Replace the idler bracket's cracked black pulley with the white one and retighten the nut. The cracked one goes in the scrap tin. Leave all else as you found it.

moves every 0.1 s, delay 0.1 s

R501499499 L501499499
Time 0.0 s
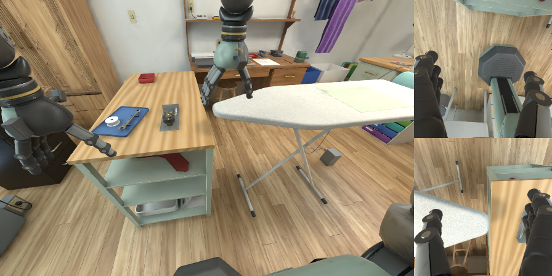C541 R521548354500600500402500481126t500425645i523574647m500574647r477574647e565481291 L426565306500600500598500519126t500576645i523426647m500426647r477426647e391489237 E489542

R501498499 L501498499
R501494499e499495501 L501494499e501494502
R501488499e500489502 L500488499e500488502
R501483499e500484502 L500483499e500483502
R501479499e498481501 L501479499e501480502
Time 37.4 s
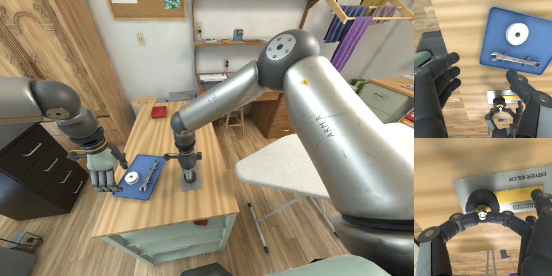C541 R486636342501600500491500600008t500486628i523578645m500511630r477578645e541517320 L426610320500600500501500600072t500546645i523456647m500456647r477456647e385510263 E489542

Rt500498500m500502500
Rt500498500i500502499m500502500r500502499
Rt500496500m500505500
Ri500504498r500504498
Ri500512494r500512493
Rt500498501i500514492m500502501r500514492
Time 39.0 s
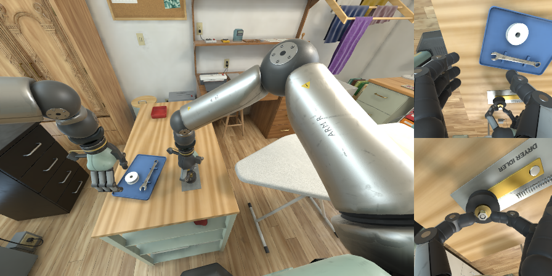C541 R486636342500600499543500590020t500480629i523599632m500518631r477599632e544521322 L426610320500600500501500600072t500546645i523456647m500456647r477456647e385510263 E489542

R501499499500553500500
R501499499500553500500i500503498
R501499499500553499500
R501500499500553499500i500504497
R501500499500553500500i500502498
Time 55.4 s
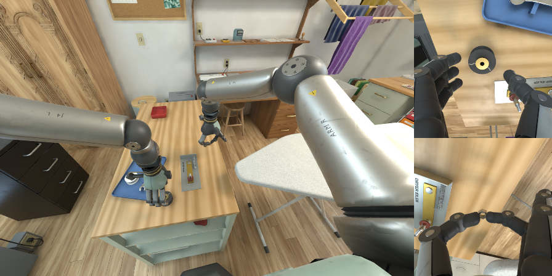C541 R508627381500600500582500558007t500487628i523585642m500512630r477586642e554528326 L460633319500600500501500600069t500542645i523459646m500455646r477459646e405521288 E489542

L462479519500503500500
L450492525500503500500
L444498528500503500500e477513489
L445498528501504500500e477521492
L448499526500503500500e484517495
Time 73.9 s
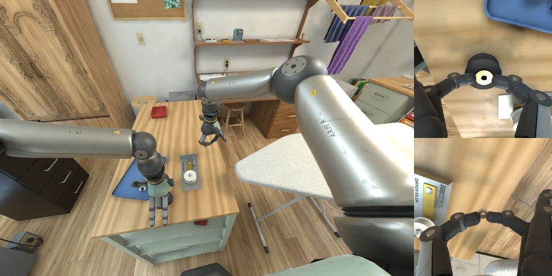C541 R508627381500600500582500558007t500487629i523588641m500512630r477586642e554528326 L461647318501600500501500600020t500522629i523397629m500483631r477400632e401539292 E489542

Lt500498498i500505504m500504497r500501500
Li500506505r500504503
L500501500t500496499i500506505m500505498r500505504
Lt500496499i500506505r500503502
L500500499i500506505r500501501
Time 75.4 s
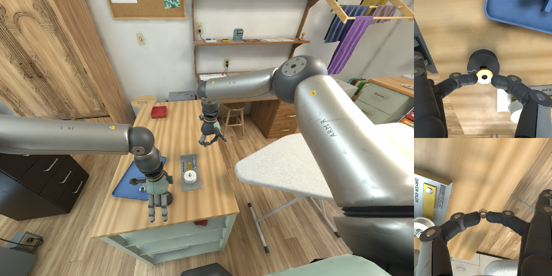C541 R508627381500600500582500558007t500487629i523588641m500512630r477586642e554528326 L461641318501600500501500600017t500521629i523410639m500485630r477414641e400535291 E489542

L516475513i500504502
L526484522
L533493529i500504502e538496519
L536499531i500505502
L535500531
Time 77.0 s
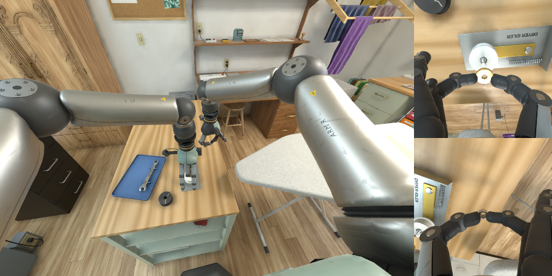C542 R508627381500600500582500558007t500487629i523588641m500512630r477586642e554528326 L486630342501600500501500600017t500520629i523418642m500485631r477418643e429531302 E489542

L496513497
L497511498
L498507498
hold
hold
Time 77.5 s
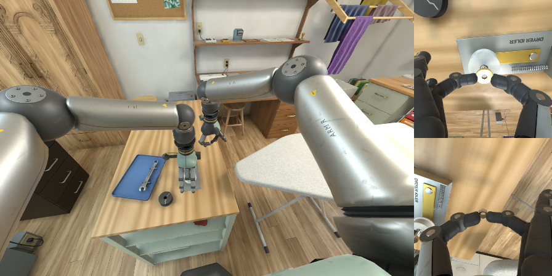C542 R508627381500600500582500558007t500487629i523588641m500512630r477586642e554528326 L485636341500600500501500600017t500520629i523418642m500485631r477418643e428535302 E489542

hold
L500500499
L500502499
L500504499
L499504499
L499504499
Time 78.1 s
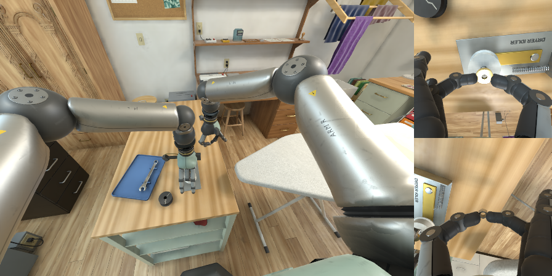C542 R508627381500600500582500558007t500487629i523588641m500512630r477586642e554528326 L485637341500600500501500600017t500520629i523418642m500485631r477418643e428535303 E489542

L500504499
L500505499
L500504499
L500503499
hold
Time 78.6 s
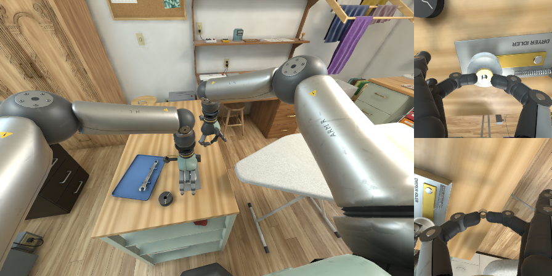C542 R508627381500600500582500558007t500487629i523588641m500512630r477586642e554528326 L485640341500600500501500600017t500520629i523418642m500485631r477418643e429537303 E489542

hold
hold
Lt500498499m500503499
Lt500501500m500501500
Lm500499500
hold
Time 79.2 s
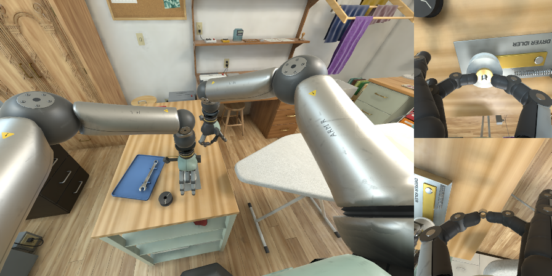C542 R508627381500600500582500558007t500487629i523588641m500512630r477586642e554528326 L485641341500600500501500600018t500521629i523418642m500485631r477418643e429537303 E489542

Lt500502500i500496498m500496500r500496498
Lt500505500i500488493m500493500r500489493
Lt500507500i500485491m500491500r500487492
Lt500505500i500487491r500488492
Li500491493r500491493
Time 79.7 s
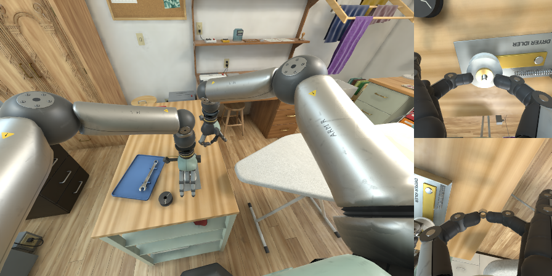C542 R508627381500600500582500558007t500487629i523588641m500512630r477586642e554528326 L485641341500600500501500600030t500525629i523405635m500477631r477407636e429537303 E489542

Lt500501500r500493494
Li500496497r500495496
hold
L500495499
L500486499
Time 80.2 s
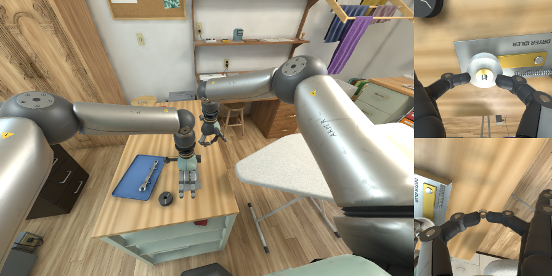C542 R508627381500600500582500558007t500487629i523588641m500512630r477586642e554528326 L485640341500600500501500600034t500527629i523397629m500475631r477398629e429537303 E489542

L500481498
L500482498
L500489498
L499495499
hold
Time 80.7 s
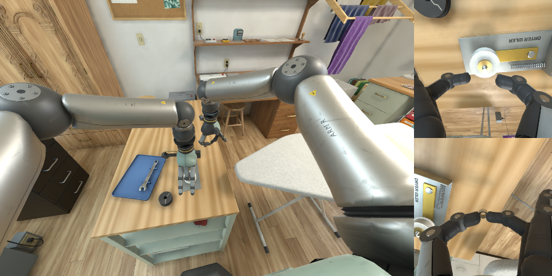C541 R508627381500600500582500558007t500487629i523588641m500512630r477586642e554528326 L485633341500600500501500600035t500527629i523397629m500475631r477398629e428533302 E489542

hold
hold
L499487499500501500500
L495475499500504500500e498482494
L480479501500515500500
L465490504500527500500
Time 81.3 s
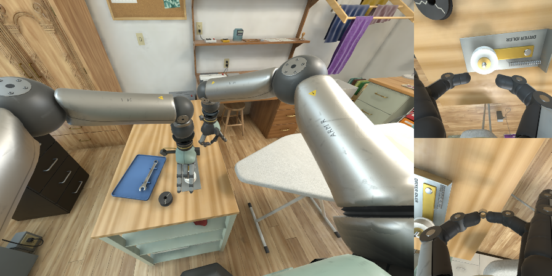C542 R508627381500600500582500558007t500487629i523588641m500512630r477586642e554528326 L484628341500600500504500600035t500527629i523397629m500475631r477398629e427529300 E489542

L457497506500533499500
L455499507500534499500
L455500507500535500500
R499499497 L457499507501534500500
R495498488500496500500 L456499506501535500500
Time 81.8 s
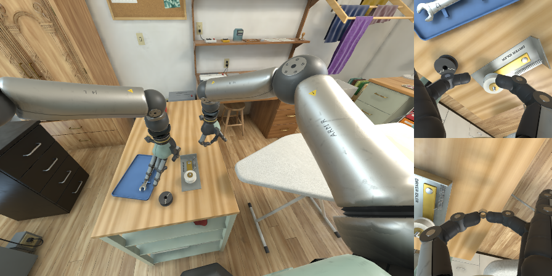C542 R508627381500600500582500558007t500487629i523588641m500512630r477586642e554528326 L462625345500600500559500581035t500527629i523397629m500475631r477398629e414523294 E489542

R488498477500492500500 L456499506500535500500
R482498468500489500500 L456500507500535500500e483503492
R478498462500486500500 L456500507501534500500e480510493
R476498459500485500500 L457500506501533500500e481512494
R476499459500486500500 L461499506500531500500e486509495
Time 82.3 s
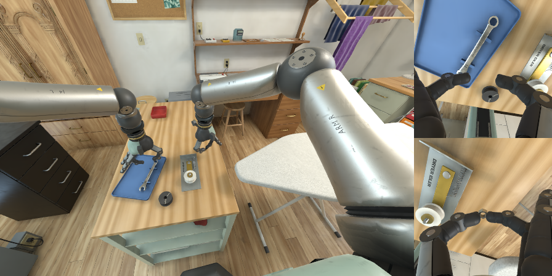C541 R501626368500600500571500570007t500487629i523588641m500512630r477586642e555524324 L437626349500600500596500528035t500527629i523397629m500475631r477398629e403522288 E489542

R476498459500486501500 L471499504500524500500
R478498460499486501500 L482500503500516500500
R481498464499487500500 L492499501500508500500
R483500469500489500500 L498499500
R490505480500493500500
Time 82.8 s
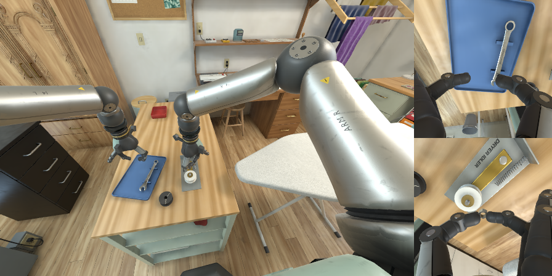C541 R488626347500600500550500587007t500487629i523588641m500512630r477586642e551519322 L423626351501600499599499490035t500527629i523397629m500475631r477398629e398524285 E489542

R496509491500497501500
R500507497
L502499499
hold
hold
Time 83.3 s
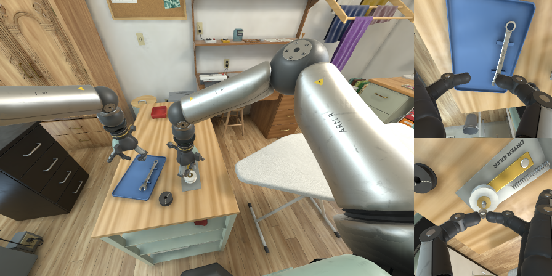C542 R485629341500600500544500590007t500487629i523588641m500512630r477586642e549521322 L422626351501600499599499490035t500527629i523397629m500475631r477398629e398524285 E489542

hold
hold
R501499500
R502499500
R502499500
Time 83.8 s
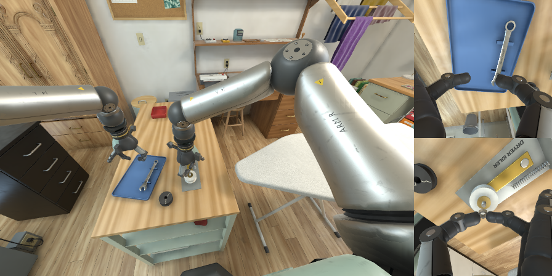C541 R485629341500600500544500590007t500487629i523588641m500512630r477586642e549521323 L422626351501600499599499490035t500527629i523397629m500475631r477398629e398524285 E489542

hold
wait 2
Lt500505506i500504503m500495505r500504503
Lt500520515i500513509m500480514r500513509
Lt500533517i500519513m500463516r500522514
Lt500540510i500523513m500459509r500523513
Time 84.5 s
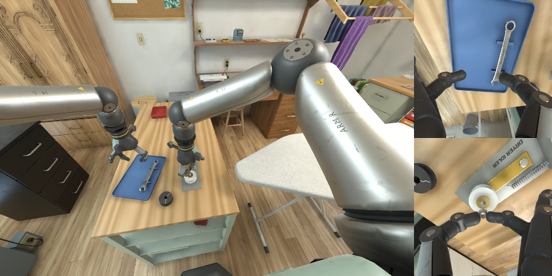C541 R486629342500600500544500590007t500487629i523588641m500512630r477586642e549521323 L422626351501600499599499490059t500538640i523406635m500461642r477406635e398524285 E489542

Lt500530503m500473502
Lt500518498m500487499r500509504
Lt500508498
hold
R501500499 Lt500499500i500503501m500502500r500503501
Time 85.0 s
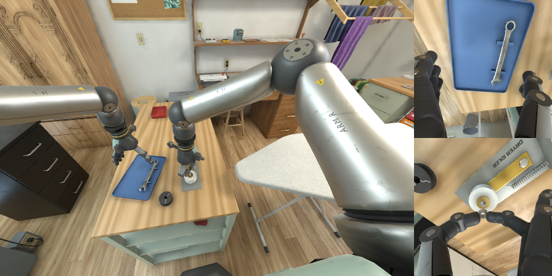C541 R486629342500600500544500590007t500487629i523588641m500512630r477586642e549521323 L422626351501600499599499490126t500575645i523425646m500426647r477426646e398524285 E489542

R501506499500499500500 Lt500495500i500506501m500506500r500506501
R501511499500498499500 Lt500491500i500509500m500508500r500509500
R501510499 Lt500490500i500510500m500509500r500511500
R501507499 Lt500491499i500510499m500510499r500511499
R501504499 L501499498t500492499i500510499m500511499r500510499
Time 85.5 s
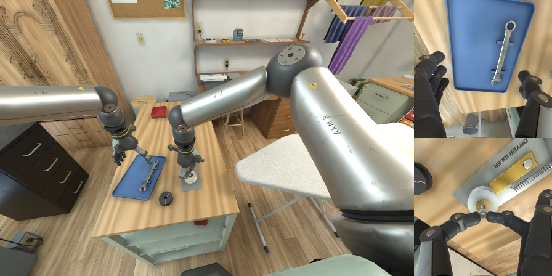C541 R486633342501600500543500590007t500487629i523588641m500512630r477586642e548523323 L422626351501600499599499490111t500565646i523437647m500436647r477438647e399524285 E489542

Lt500494500i500510500m500510500r500510500
Lt500494500i500511500m500510500r500510500
Lt500493499i500511500m500511500r500511500
Lt500492499i500512500m500511500r500512500
R501500499 Lt500491499i500511500m500511500r500512500
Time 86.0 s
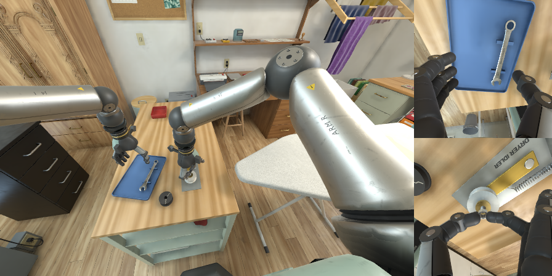C541 R486634342501600500543499590007t500487629i523588641m500512630r477586642e547523323 L422626351501600499599499490084t500555645i523453646m500453647r477454646e398524285 E489542

R501502499 Lt500491500i500511500m500511500r500512500
R501504499 Lt500491500i500511500m500512500r500511500
R501505499 Lt500490500i500512500m500512500r500511500
Lt500490500i500512500m500512500r500512500
Lt500490500i500511500m500511500r500510500
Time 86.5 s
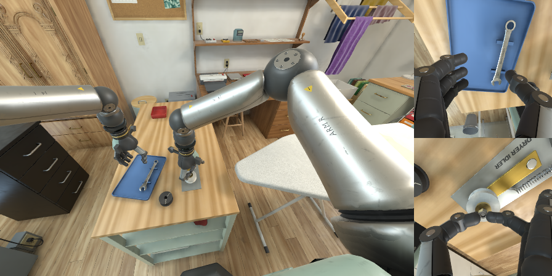C541 R486636342501600500543499590007t500487629i523588641m500512630r477586642e547525324 L422626351501600499599499490055t500543645i523470647m500470647r477471646e398524285 E489542

Lt500489500i500505500m500505500r500505500
R501499499 Lt500488500i500504500m500504500r500503500
Lt500488500
Lt500499500
Lt500498500i500502500m500503500r500502500
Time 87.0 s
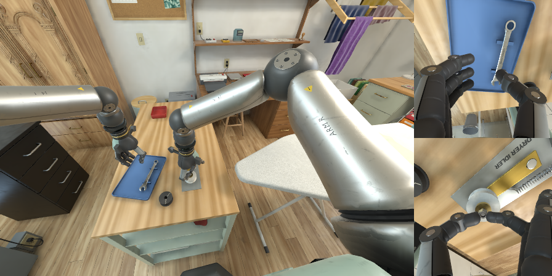C541 R486636342501600500543499590007t500487629i523588641m500512630r477586642e547525324 L422626351501600499599499490032t500528645i523479647m500478647r477479646e398524285 E489542

hold
R501499499500512500500t500505497i500502498m500493497 Lt500496499i500503499m500503499r500503499
R501499499500534500500t500506497i500502499r500504498 Lt500497500i500499500m500499500r500499500
R501499499500548501500i500501499m500492497r500503498 Li500499500
R501500500500553501500 Lt500498499i500501500m500499500r500500501
R501500500500554500500 Lt500499500i500499500m500499500r500499500
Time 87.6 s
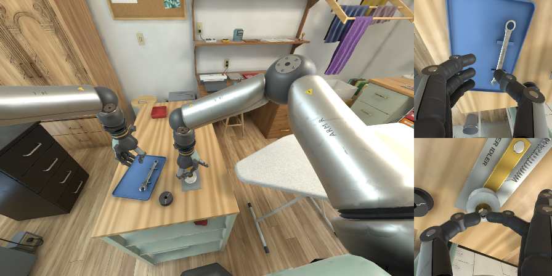C541 R486636341500600500577500564007t500487629i523587641m500512631r477588641e549528325 L423626351501600499599499490028t500526645i523480646m500480646r477480646e398524285 E489542

R501500500500553499500r500498501
R501500499500553500500t500506496 Lt500497500i500501500m500501500r500501500
R501500499500553500500 Lt500495499m500502499r500502499
R502500499500554500500r500497502e503512503
R502500500500554500500e500504501 Lt500501500i500499500m500499500r500499500
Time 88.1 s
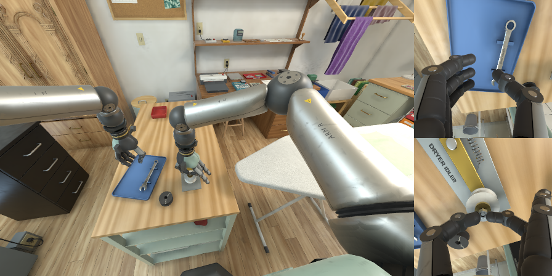C541 R486636342500600500595500468007t500487629i523584643m500512631r477587641e553537328 L422626351501600499599499490025t500523644i523481646m500480646r477480646e398524285 E489542

R501500500500553500500e499502500 Lt500501501i500498500m500498501r500498501
R501500499500553500500r500500499e499501500
R501500499500554500500e498501500
R501500499500554500500r500499500e498501500
R501500499500553500500r500495502e499502500
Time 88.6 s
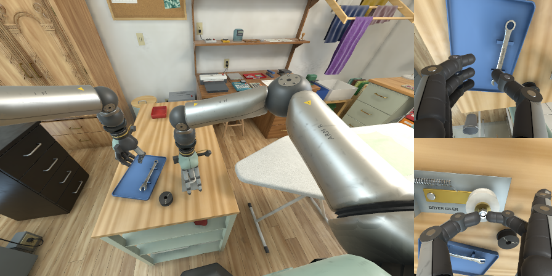C541 R486636342500600500522500402007t500487629i523584643m500512631r477584642e553538328 L422626351501600499599499490025t500523645i523479646m500480647r477479647e398524285 E489542

R501500499500553500500e498501500
R501500499500554500500r500495502e499500500
R501500499500554500500e498501500
R501500499500554500500e498501500
R501500499500553500500e498501500
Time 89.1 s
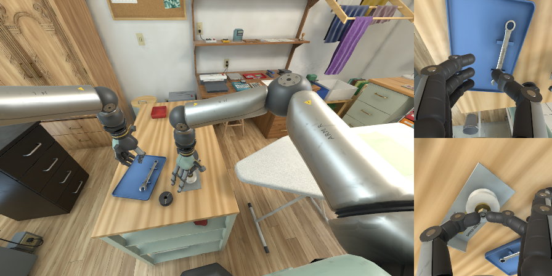C541 R486636342500600500428500430007t500487629i523584643m500512631r477579644e553537328 L422626351501600499599499490025t500523645i523479646m500479647r477479647e398524285 E489542

R501500499500553500500e499501500
R501500499500553500500e498501500
R501500499500554500500e499501500
R501500499500553500500
R501500499500553500500e498501500
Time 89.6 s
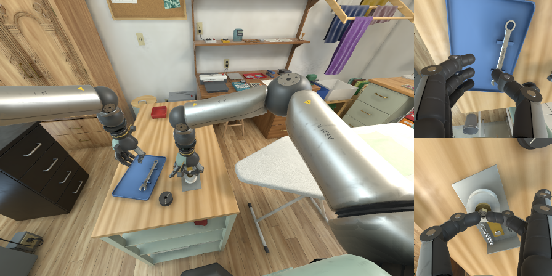C541 R486636342500600500403500525007t500487629i523584643m500512631r477578645e553537328 L422626351501600499599499490025t500523645i523479646m500479647r477479647e398524285 E489542

R501500499500554500500
R501500499501541500500t500503498i500502499m500496498
R501500499500520500500t500499500i500501500m500499500
Rm500501500
Rt500499500
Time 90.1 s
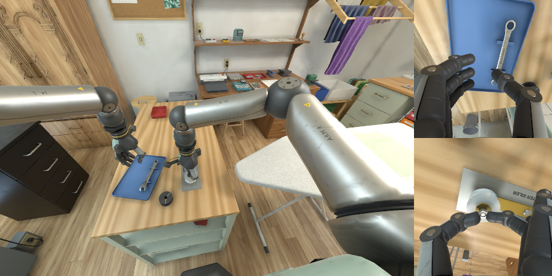C541 R486636342500600500449500586007t500487629i523585643m500512631r477578645e553540329 L422626351501600499599499490025t500523645i523479646m500479647r477479647e398524285 E489542

Rt500498500i500499500m500502500
Rt500497500i500501500m500502500r500502499
Rt500494500i500503498m500505500r500506497
Ri500511493r500513493
Ri500512492r500514492
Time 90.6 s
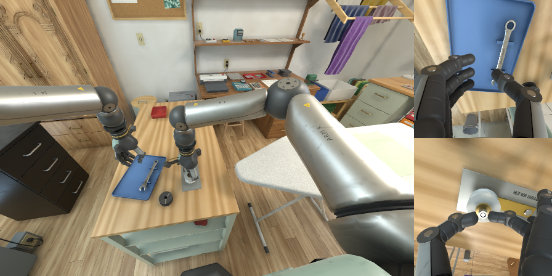C541 R486636342500600500449500586015t500483629i523586642m500516631r477582643e553540329 L422626351501600499599499490025t500523645i523479646m500479647r477479647e398524285 E489542

Ri500510493r500513492
Ri500506495r500510493
Ri500505496r500509493
Ri500505495
Ri500504496
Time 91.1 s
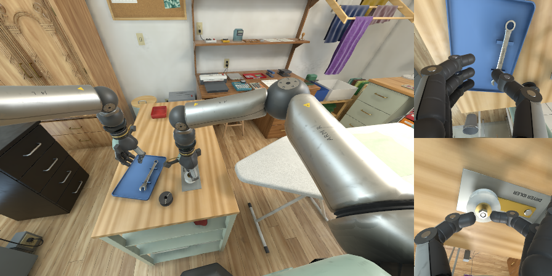C541 R486636342500600500448500586020t500480629i523599632m500518631r477600631e553540329 L422626351501600499599499490025t500523645i523479646m500479647r477479647e398524285 E489542

hold
Ri500502498r500501499
Ri500502498
R501499499500488500500e497495499
R501500499500467500500i500505496
R500500499501452500500
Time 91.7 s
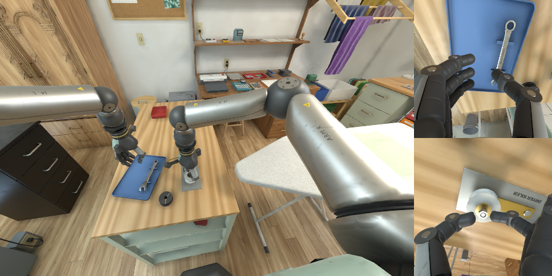C541 R486636342500600500442500582020t500480629i523597634m500518631r477602629e553539329 L422626351501600499599499490025t500523645i523479646m500479647r477479647e398524285 E489542

R501500499500448501500i500506494e494486496
R501499500500448501500i500503497
R501499500500448500500i500503497
R501500499500447500500
R501499499500447500500
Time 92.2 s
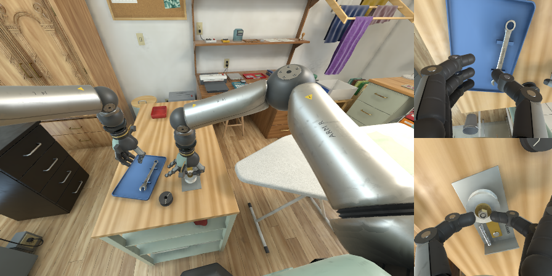C541 R486636342500600500400500499020t500480629i523600632m500518631r477602629e551532327 L422626351501600499599499490025t500523645i523479646m500479647r477479647e398524285 E489542

R501499499500447500500e492485494
R500499500500447501500
R500500499500447501500
R501500499500447500500
R501500499501446500500e493495497
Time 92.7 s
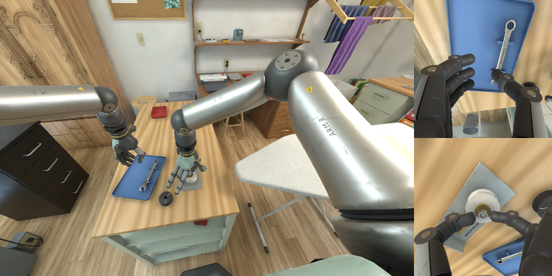C541 R486636342500600500447499415020t500480629i523601631m500518631r477602629e548525324 L423626351501600499599499490025t500523645i523479646m500479647r477479647e398524285 E489542

R501500499500447500500e497499499
R501500499500448500500e498501500
R501499500500447501500e499502501
R501499499500447501500e498501500
R501500499500447500500e498502500
